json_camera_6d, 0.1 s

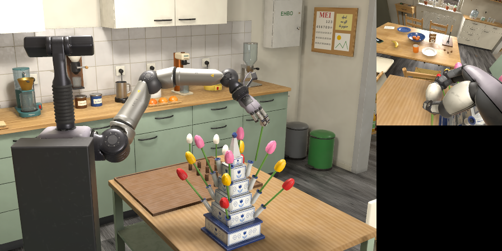R 276 -19 1574, 54 72 43, 22 37 -90, 24, tips 13 18 105, 20 54 105, 5 55 106, -8 35 50. Base. Camera 833, -1 -96 -28
{"arm": {"position": [0.276, -0.019, 1.574], "rotation": [0.811, -0.584, -0.045, 0.216, 0.370, -0.904], "gripper": 0.024, "thumb": [0.013, 0.018, 0.105], "index": [0.020, 0.054, 0.105], "middle": [0.005, 0.055, 0.106], "ring": [-0.008, 0.035, 0.050]}, "base": [0.000, 0.000, 0.000]}

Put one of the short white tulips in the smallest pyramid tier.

{"arm": {"position": [0.266, -0.027, 1.491], "rotation": [0.840, -0.526, -0.137, 0.068, 0.353, -0.933], "gripper": 0.010, "thumb": [0.013, 0.026, 0.103], "index": [0.019, 0.052, 0.105], "middle": [0.005, 0.050, 0.105], "ring": [-0.008, 0.035, 0.050]}, "base": [0.000, 0.000, 0.000]}
